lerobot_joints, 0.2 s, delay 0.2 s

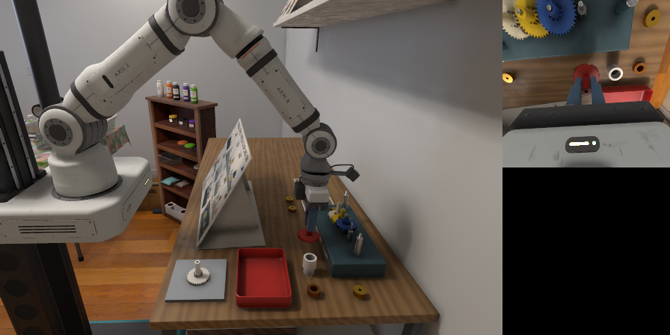R joints 7 47 94 1 39 -7, 635 -74 898, 0 1 -100, -2 -100 -1, 15. Torso joints 568. Base. Camera 458 -706 1324, 4 92 -39, 100 -4 1
{"j1.pos": 7.4, "j2.pos": 46.8, "j3.pos": 94.0, "j4.pos": 0.5, "j5.pos": 39.5, "j6.pos": -6.6, "grip.pos": 14, "t1.pos": 567.8, "forward.pos": 0.0, "left.pos": 0.0, "turn_left.pos": 0.0}

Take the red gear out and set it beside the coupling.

{"j1.pos": 7.4, "j2.pos": 52.0, "j3.pos": 94.8, "j4.pos": 0.5, "j5.pos": 33.6, "j6.pos": -6.7, "grip.pos": 0, "t1.pos": 567.9, "forward.pos": -0.1, "left.pos": 0.0, "turn_left.pos": 0.0}
